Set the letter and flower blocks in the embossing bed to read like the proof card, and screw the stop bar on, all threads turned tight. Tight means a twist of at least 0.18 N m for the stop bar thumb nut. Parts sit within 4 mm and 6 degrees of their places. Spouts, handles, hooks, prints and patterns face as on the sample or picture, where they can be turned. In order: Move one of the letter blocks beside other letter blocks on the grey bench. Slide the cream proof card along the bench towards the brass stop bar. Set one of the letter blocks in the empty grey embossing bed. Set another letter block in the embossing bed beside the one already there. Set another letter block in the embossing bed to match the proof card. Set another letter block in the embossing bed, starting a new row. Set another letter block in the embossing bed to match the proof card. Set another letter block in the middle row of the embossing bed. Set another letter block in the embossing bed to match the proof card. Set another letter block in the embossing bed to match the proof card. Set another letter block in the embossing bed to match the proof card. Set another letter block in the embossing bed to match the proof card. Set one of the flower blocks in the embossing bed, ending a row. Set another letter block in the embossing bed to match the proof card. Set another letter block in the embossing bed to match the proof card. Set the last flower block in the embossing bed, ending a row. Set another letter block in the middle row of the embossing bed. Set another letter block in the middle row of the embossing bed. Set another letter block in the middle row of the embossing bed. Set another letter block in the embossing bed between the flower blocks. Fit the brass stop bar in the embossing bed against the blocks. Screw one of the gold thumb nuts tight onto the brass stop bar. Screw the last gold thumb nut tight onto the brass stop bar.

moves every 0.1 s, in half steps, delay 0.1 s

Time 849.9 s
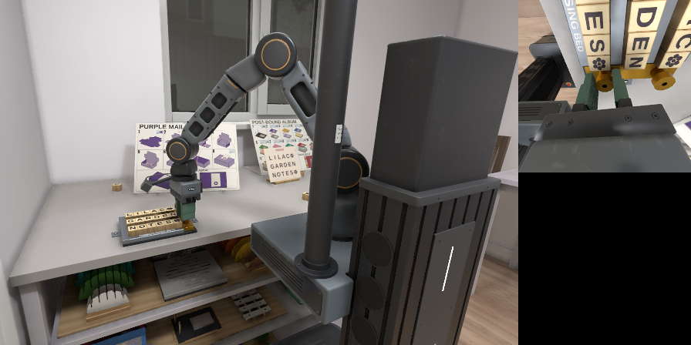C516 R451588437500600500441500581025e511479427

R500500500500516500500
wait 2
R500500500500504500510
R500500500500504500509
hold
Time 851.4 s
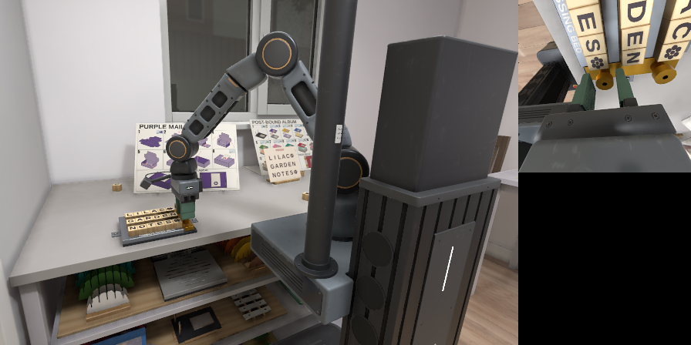C516 R451587437500600500450500587034e511479427

R500464500
R500456500
R500442500
R500430500
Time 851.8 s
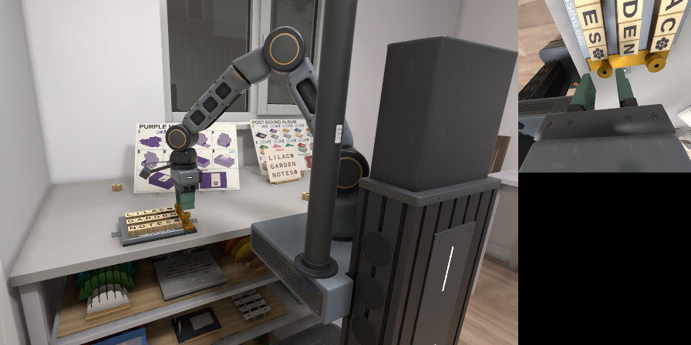C516 R451578437500600501450500587039e515476426

R500426500
R500432500
R500448500
R500464500
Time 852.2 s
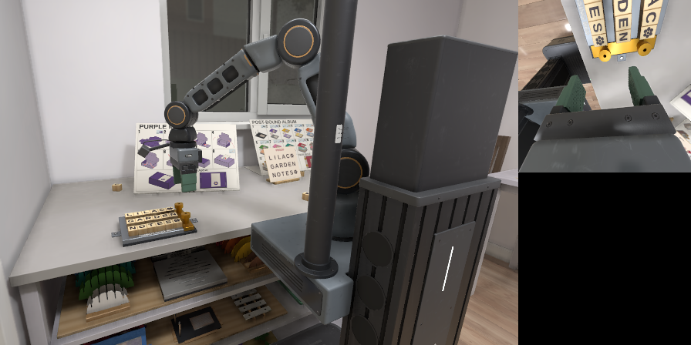C516 R451564437500600501450500587069e523472425

R500484500498500499500
hold
R500500500
hold
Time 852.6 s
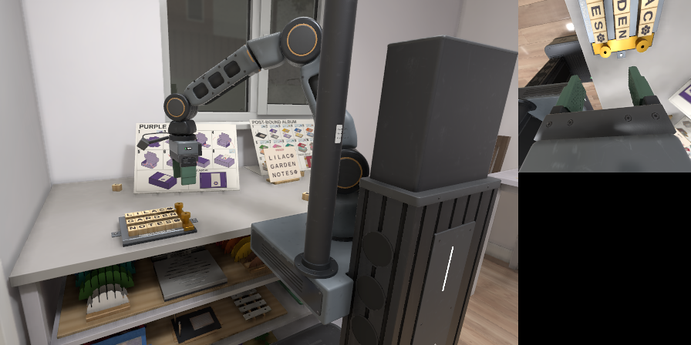C516 R451560437501600500450500587069e524471425

hold
hold
hold
hold
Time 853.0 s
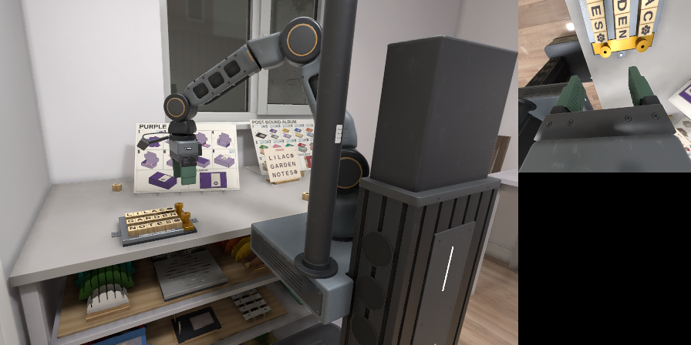C516 R451560437501600500450500587069e525471425

hold
hold
hold
hold
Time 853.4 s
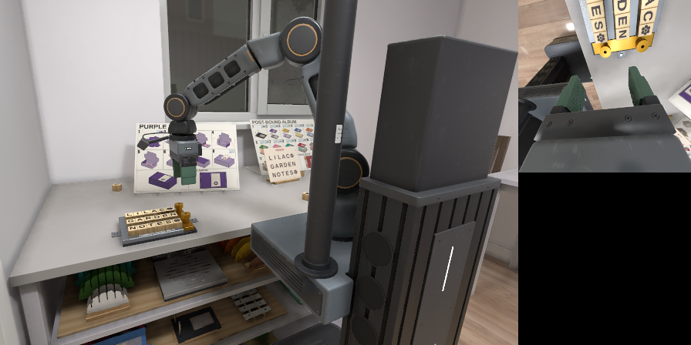C516 R451560437500600500450500587069e525471425

done
